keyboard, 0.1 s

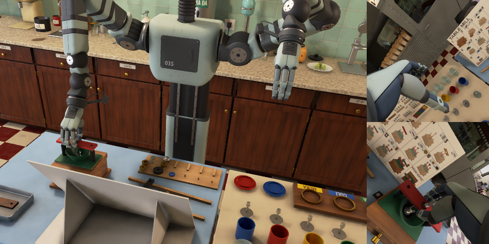R -320 615 884, 0 100 1, -20 1 -98, 24, tips 13 21 104, 18 58 105, 4 58 105, -11 57 102. L 261 331 762, 0 100 0, 25 0 97, 81, tips 13 10 103, 18 -89 104, 3 -89 105, -11 -90 102. Base. Camera 776, 3 51 86, 100 -6 0

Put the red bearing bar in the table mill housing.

R> f3 x15
